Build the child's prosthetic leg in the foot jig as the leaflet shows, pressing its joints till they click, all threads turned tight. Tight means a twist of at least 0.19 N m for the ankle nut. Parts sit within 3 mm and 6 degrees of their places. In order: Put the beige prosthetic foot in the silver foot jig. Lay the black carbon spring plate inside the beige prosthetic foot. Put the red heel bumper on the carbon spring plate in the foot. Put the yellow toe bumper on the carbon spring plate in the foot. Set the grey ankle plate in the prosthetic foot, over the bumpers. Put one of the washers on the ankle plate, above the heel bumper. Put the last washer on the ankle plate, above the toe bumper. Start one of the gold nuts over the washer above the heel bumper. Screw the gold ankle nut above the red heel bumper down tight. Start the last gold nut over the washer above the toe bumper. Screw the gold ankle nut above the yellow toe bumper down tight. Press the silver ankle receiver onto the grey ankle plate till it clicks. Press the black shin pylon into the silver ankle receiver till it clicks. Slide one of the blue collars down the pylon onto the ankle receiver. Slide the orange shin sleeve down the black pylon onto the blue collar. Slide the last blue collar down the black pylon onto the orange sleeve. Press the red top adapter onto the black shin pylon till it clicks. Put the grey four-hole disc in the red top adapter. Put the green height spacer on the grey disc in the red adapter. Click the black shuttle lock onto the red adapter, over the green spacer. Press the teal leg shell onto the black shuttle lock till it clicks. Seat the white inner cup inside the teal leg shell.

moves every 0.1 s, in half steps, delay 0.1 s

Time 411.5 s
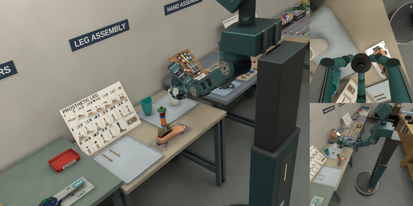C530 R511734661500600500473500404042t500470651i525514652m475515652e538688587

R461450439500494500500i475485486m525482485
R456446430500494500500i475485486m525482485
R453448427499494498500i475485486m525482486
R449452425497492500500i475485486m525482486
R448458424497492500500i475485486m525482485
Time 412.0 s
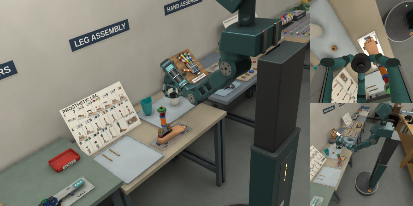C530 R499720642500600501479501402042t500470651i525514652m475515652e532692578

R449466421499494498500t500521491i475485486m525482485
R446472418499494498500i475485486m525482485
R446478418498494501500i475485486m525482486
R446484418498494501500i475485486m525482486
R449492425500494500500i475485486m525482486
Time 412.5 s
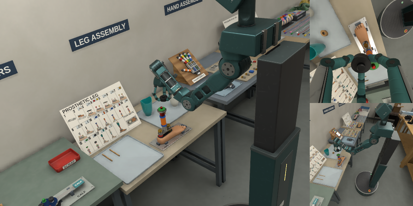C530 R484713620500600500485500401042t500470651i525514652m475515652e524693568

R457496435499496498500i475485486m525482485
R470500455497498500500i475485486m525482485
R482500474498498501500i475485486m525482486
R493500488i475485486m525482486
Ri475485486m525482486
